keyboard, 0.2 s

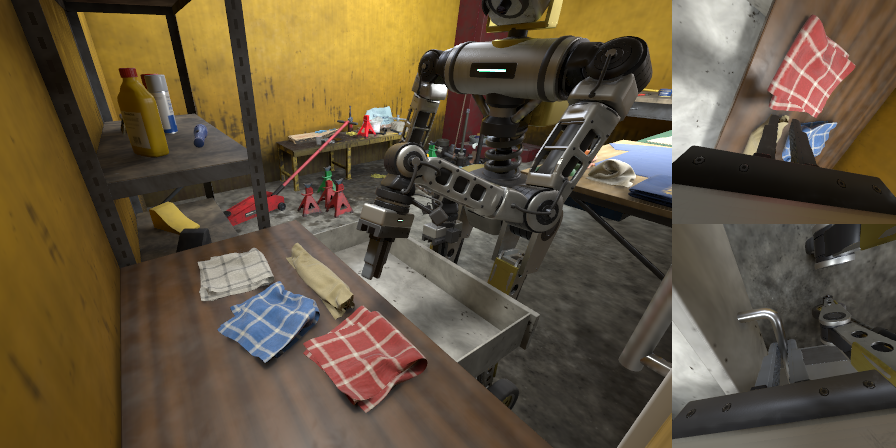R 289 534 776, -2 99 -10, 84 7 53, 12. L 60 353 485, -28 91 -30, -62 -41 -67, 17. Base. Camera 1269, -1 46 89, 100 2 0

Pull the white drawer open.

R> d5 w3 x5
